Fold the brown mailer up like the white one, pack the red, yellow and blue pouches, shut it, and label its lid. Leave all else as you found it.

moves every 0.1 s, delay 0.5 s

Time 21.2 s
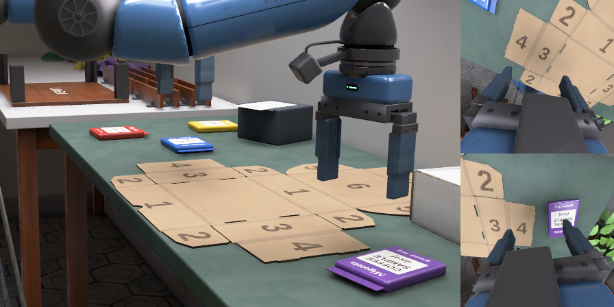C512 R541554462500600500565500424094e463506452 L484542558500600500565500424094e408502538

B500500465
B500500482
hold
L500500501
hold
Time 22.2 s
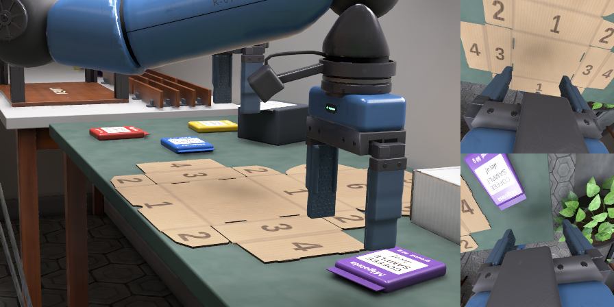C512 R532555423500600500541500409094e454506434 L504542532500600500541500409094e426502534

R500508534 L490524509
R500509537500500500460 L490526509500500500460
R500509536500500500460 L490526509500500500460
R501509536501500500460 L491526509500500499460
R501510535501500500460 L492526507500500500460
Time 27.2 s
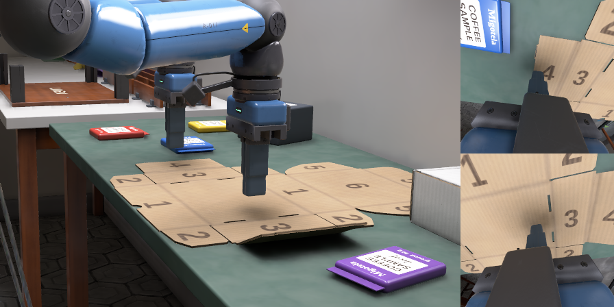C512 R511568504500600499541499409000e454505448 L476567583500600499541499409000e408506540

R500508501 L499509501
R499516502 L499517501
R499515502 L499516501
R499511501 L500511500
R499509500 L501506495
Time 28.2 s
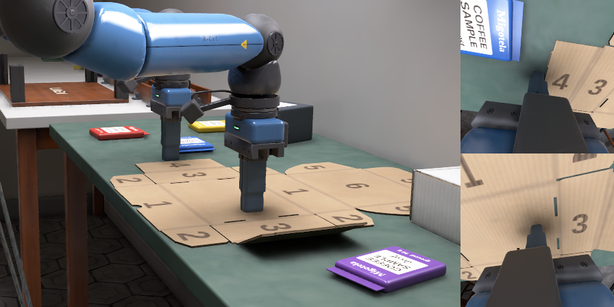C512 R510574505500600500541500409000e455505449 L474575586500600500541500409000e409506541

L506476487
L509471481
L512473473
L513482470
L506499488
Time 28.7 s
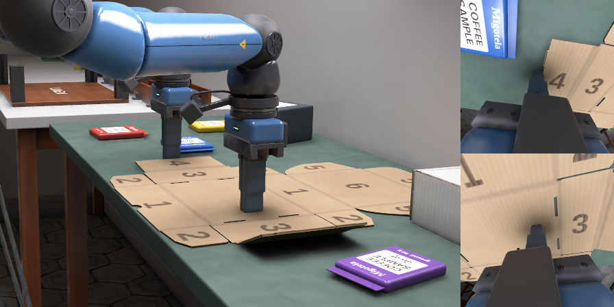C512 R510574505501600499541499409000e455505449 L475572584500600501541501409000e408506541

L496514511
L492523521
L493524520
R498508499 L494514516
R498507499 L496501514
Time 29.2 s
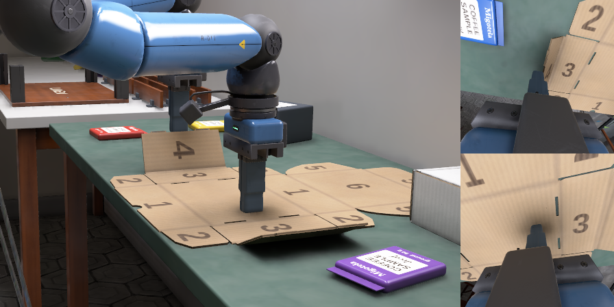C512 R510574505501600500541500409000e455505449 L479559575500600501541501409000e408506539

R499500499 L507492507
R501492500 L519489498
R512485505 L530489492
R524483510 L536491490
R532487513 L540497489
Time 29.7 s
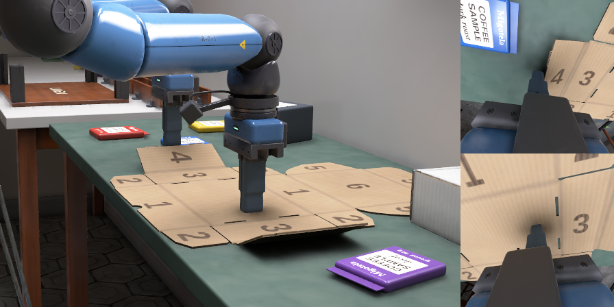C512 R510574505501600500541500409000e455505449 L475567584500600500541500409000e408506541

R536493514 L540502489
R535497514 L536506491
R530500513 L530509493
R523501510 L521511496
R515501506 L512511500
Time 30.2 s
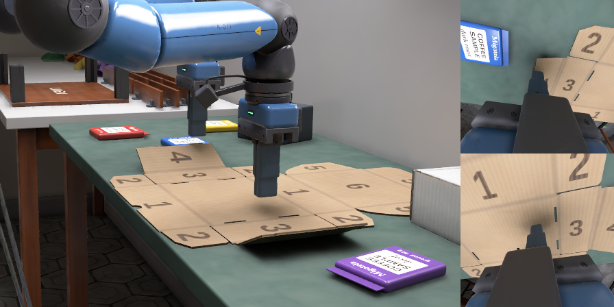C512 R517569508500600500541500409000e458504452 L488562583500600500541500409000e417504544

R507501503 L504507500
R502500501
L499500500
hold
R500501500 L500501500
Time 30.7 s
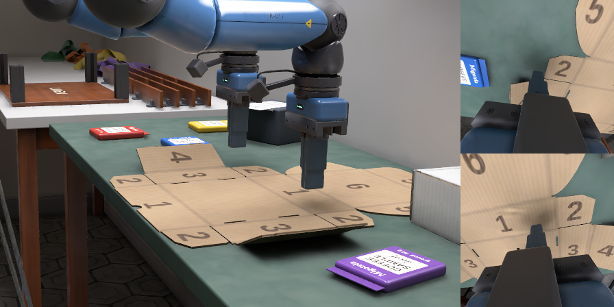C512 R533568515500600500541500409000e473497463 L505567579499600500541500409000e431499548

R500508499 L500509499
R500515498 L501516498
R500515498 L501515498
R500510499 L501511498
R499508499 L502506495
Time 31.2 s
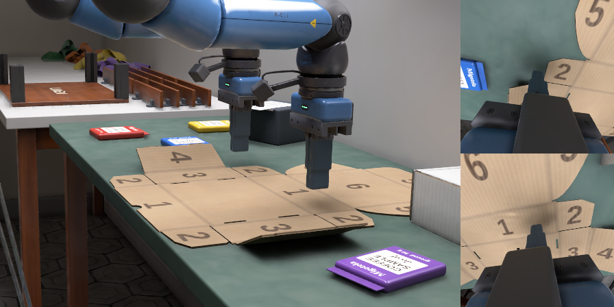C512 R534568516500600500541500409000e475496464 L505568580500600500541500409000e432499549

R498507499 L504503491
R498507499 L503501492500501500500
L503499495
L503493495
L504484493
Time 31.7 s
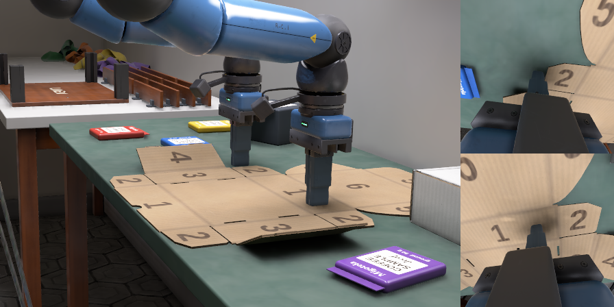C512 R534574515500600500541500409000e476496465 L506575578500600500541500409000e434498549

L506476488
L508471482
L511473474
L513480468498500500500
L515491463495500498500
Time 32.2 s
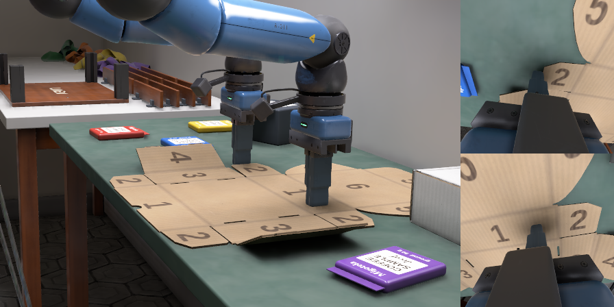C512 R534574515501600499541499409000e476496465 L507573577500600501541501409000e434498548

L517498463492500497500
L516506465491500496500
L515516468492500496500
L510532478495500498500
R499506498 L506541487
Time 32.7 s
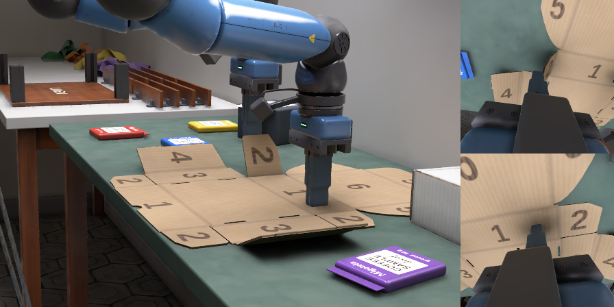C512 R534574515501600500541500409000e476495465 L512559565500600500541500409000e435498545

R502498494 L502530495
R505490486 L500513499
R500501504 L500503499500500500510
R495507510 L499501499500500500505
L499500500
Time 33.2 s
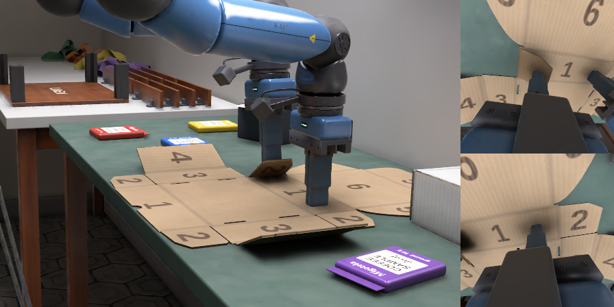C512 R534574515501600500541500409000e476496465 L519569549505599488540487410000e438497542

hold
hold
hold
hold
R504494492 L500504498
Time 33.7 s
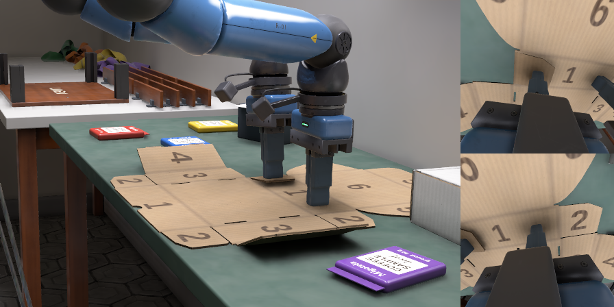C512 R534574515500600500541500409000e476496465 L519572548506599488540486410002e439497542

R508489482 L501507497
R513492470 L500508497
R517499460
R520501456 L500507497500500501500
R519502457
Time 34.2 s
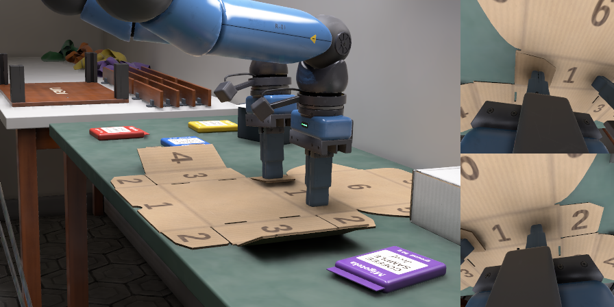C512 R534574515500600500541500409000e475496464 L519573548506599488540486410000e439497542

R516503463
R512506472
R508509484
R503510494
R500507504
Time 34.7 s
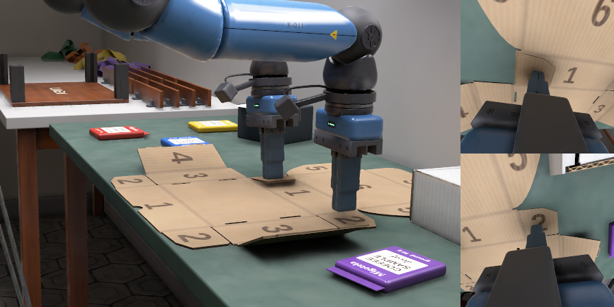C512 R543571495500600500541500409000e475498456 L520573548505599488540487410000e440496542

R497504510
R498501508
R498499508
R498493508
R497485510
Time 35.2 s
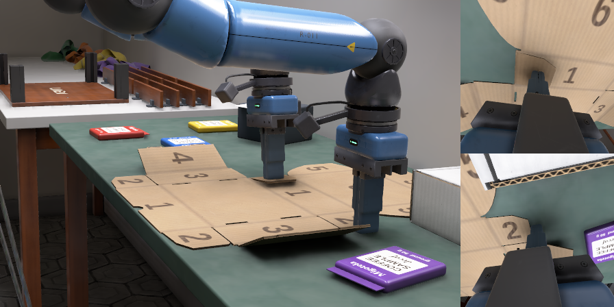C512 R547575485500600500541500409000e477499452 L520573548505599488540487409000e440496542

R495476515
R492471520
R489474528 L500508497
R486481534503500502500
R485492538505500503500
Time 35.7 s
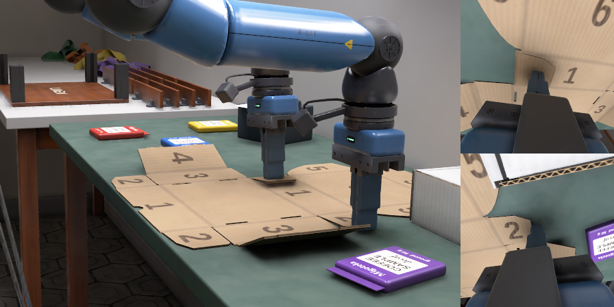C512 R547573486501600498541498409000e476499453 L520573548505599489541488409000e440496542

R484502539508500504500
R485512538509500504500
R488517534509500504500
R492526523
R496531512
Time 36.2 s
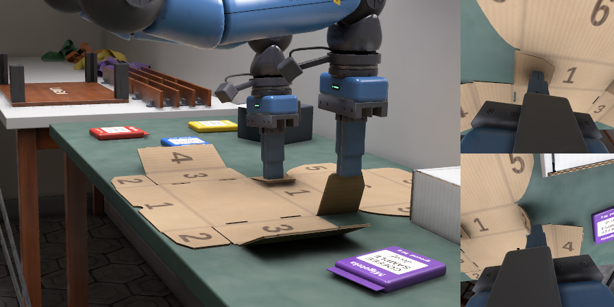C512 R541558498500600500540500409000e474499455 L520573548506599489541487410000e440496542

R499527506501500500500
R501518502
R501509500
R501502499499500499500 L499504498501500501500
R503485496493500497500 L498487501506500503500
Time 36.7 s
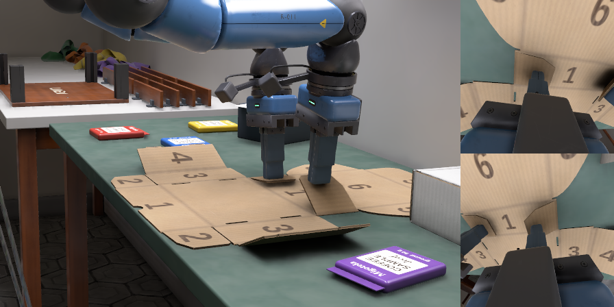C512 R534567515494599512540513409000e475498460 L520573548506599488541487410000e440496542

R503465492487500495500 L496468505511501505500
R497457488490500496500 L490457509509501504500
R488462485 L478460511
R474479484 L464475513
R462495485 L454493513
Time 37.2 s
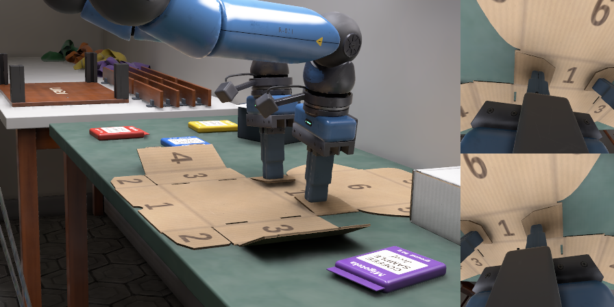C512 R534572515495599511540512409000e475497461 L519572548504599490541489409000e440496541

R457505486 L450503513
R457508487 L449507512
R457509487 L449509509
R457510486 L450509506
R458510485 L450510503
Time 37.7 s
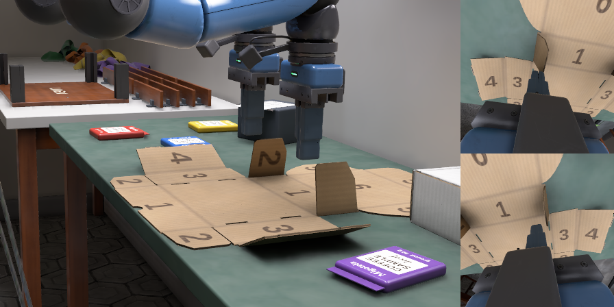C512 R527556508500600500540500409000e468500458 L508555553500600500540500408000e432500540

R459510484 L450512501
R463510485 L454513500
R468512488 L461513500
R479513492 L474514501
R490513496 L486515501
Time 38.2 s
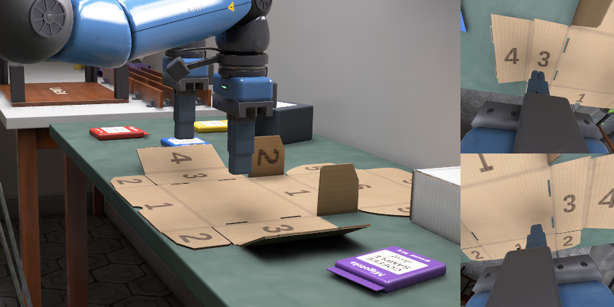C512 R501561499500600500541500409000e447506441 L477560557500600500540500409000e400507535

R497509499 L495510500
hold
L500500500
hold
hold
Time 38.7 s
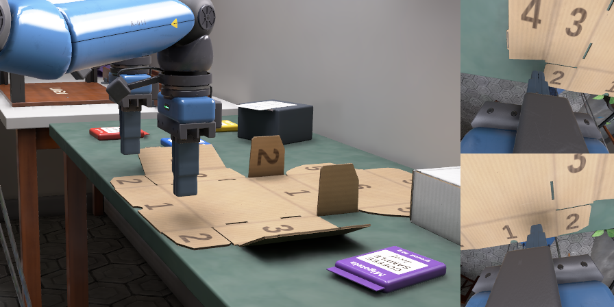C512 R487566493500600500541500409000e439506431 L459566557500600500540500408000e385506530

hold
R500508499 L500509499
R500516498 L500517498
R501515499500499500500 L500516498500499500500
R501511499 L501511498
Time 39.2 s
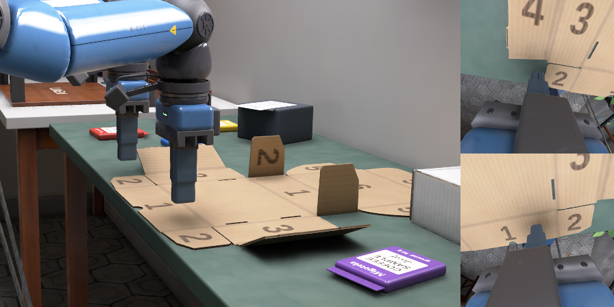C512 R487568493500600500541500409000e438506430 L459568557500600500540500408000e384505529

R499508499 L502506494
R498507499 L504503490
R498507499 L503502492
L502500494
L503493494
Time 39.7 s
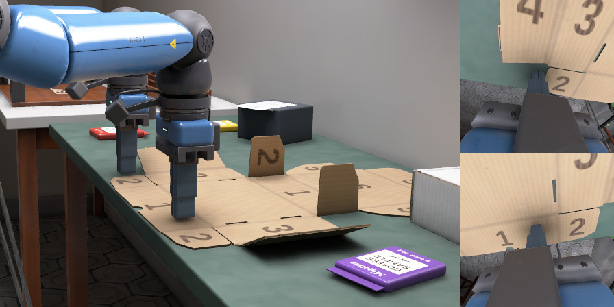C512 R487574493500600500541500409000e438506430 L459574556499600500541500409000e384505529

L503485492
L506476487
L508470481
L512472474
L515479467
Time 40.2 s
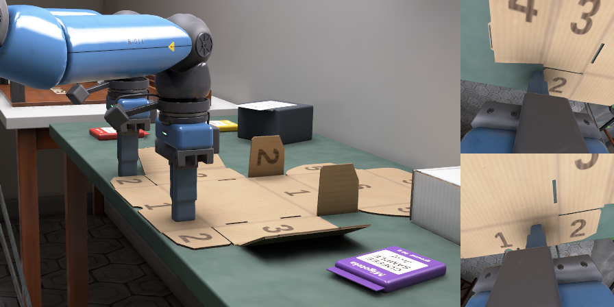C512 R487574493501600499541499409000e438506431 L459574554499600501542501409000e384505530

L517490462495501498500
L517501461492501496500
L516510463490500496500
L514516468491500496500
L510525478494500497500
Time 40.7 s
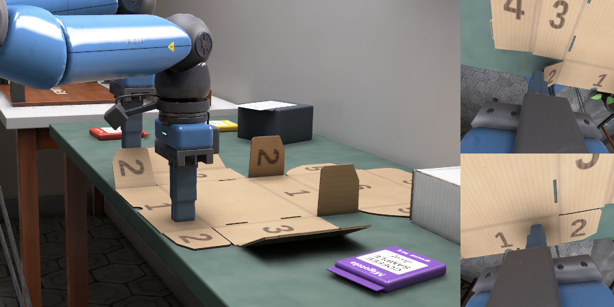C512 R487574492501600499541499409000e438506431 L463560547499600502542502409000e385506532

L505531488
L503526495
R499506499 L501517499
R501498495 L501509500
R505491487 L500508501
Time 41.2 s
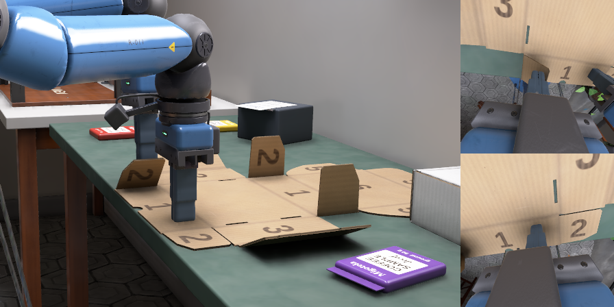C512 R487574492500600500541500409000e438506430 L471564528505599489541488409000e388506534

R513490474
R519495461
R520499456
R520500456
R517502463
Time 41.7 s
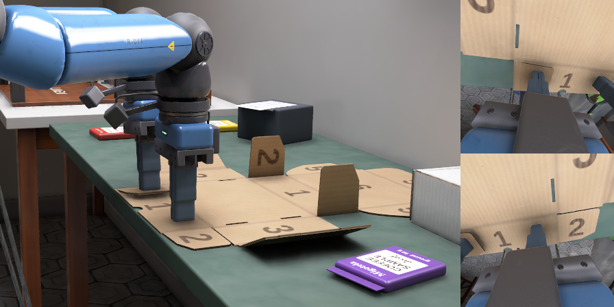C512 R487573491500600500541500409000e438506430 L472573525506599487541486410000e390506535

R513505471
R509509482
R504510494
R500507504
R498504510
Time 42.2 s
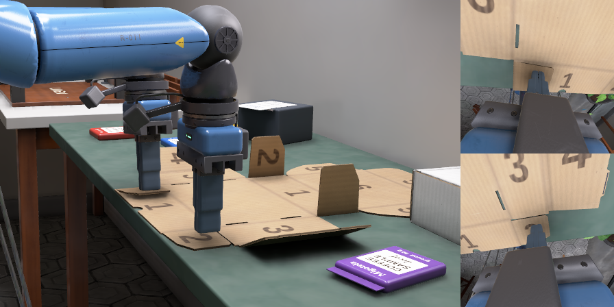C512 R497571470500600501541501409000e430506428 L472573525506599487541486410000e390506535

R498501509
R498499508
R498493508 L500508500
R498484510
R496476515
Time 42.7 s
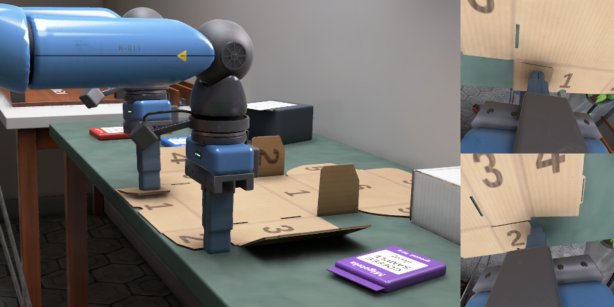C512 R499575464500600500541500409000e429505429 L472573525506599487541486410000e390506535

R493471520
R489473528
R487480534503500501500
R485491538506500503500
R486497538508500504500
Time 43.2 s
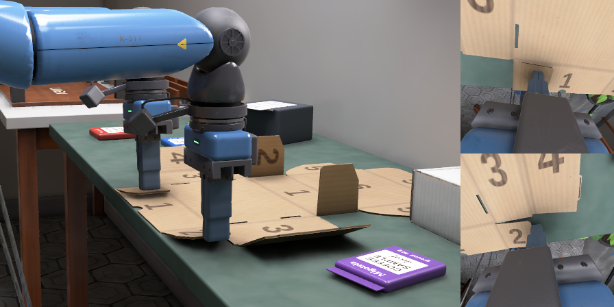C512 R499570466501600498541498409000e429505429 L472572526506599488541487410000e389506534

R486506536509500504500
R487516533509500503500
R492526523506500502500
R496532512
R499527505
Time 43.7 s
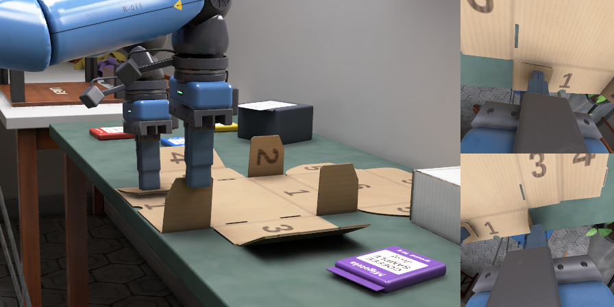C512 R492559481498600503541503409000e432506428 L472573526506599487541486410000e389506535

R500517501
R501508500
R501501499499500500500 L500505499501500501500
R502484496493500497500 L499488502507500504500
R505465494488500495540 L497469506512502506540
